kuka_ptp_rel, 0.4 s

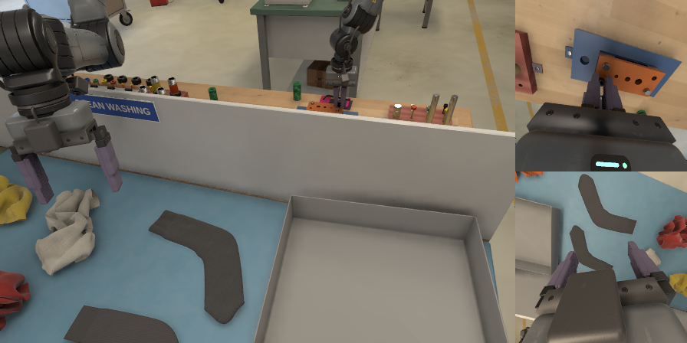R joints 25 -2 -1 92 -6 -103 7, 598 -221 385, 24 0 -97, 0 -100 0, 94. L joints 6 72 -101 104 5 -32 -114, 19 400 85, 0 0 -100, -41 -91 0, 11. Torso joints 786. Base. Camera 1017 15 727, -75 6 -66, 16 98 -9

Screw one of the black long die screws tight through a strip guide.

L: PTP_REL {A1 3.38, A2 -0.32, A3 -4.23, A4 -0.04, A5 0.92, A6 -0.20, A7 -37.64}
L: GRIP(26.2)
